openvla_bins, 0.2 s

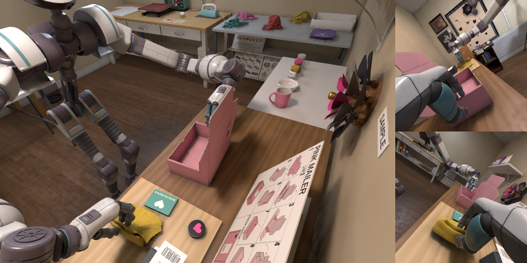R -232 277 628, 18 60 78, 54 -72 44, 15, tips 21 39 153, 30 74 154, 6 75 153. L 70 -43 954, -11 92 38, 45 -30 84, 30, tips 21 -33 153, 30 -83 155, 5 -83 154. Base. Camera 698, -6 -74 -67

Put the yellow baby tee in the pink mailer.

128 120 121 128 128 128 1 128 128 128 128 128 128 128 128 128 128 128 128 128 128 128 64 128 128 128 128 128 128 128 128 128 128 128 128
